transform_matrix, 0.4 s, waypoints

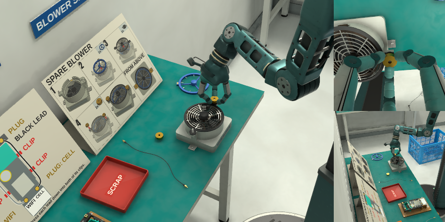R 406 41 91, 0 0 -100, -19 -98 0, 19, tips 0 -17 153, 17 10 152, -15 9 152. Camera -400 712 1076, 61 -36 -70, -57 -82 -7
matrix: 0.982 -0.190 0.004 0.406 -0.190 -0.982 -0.004 0.041 0.005 0.003 -1.000 0.091; gripper: 0.019; thumb: 0.000 -0.017 0.153; index: 0.017 0.010 0.152; middle: -0.015 0.009 0.152

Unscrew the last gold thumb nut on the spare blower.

matrix: 0.948 0.319 0.004 0.406 0.319 -0.948 0.003 0.041 0.004 -0.002 -1.000 0.091; gripper: 0.005; thumb: 0.000 -0.003 0.146; index: 0.002 0.000 0.144; middle: 0.000 0.000 0.143
